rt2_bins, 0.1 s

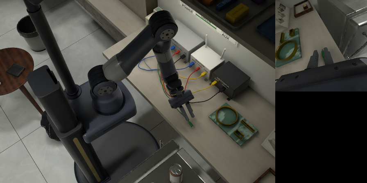R 353 -262 61, -4 -78 -63, -100 5 0, 21. Camera -165 -816 1418, 24 51 -83, 84 -54 -9

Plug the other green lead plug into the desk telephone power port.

0 128 127 124 128 128 128 207
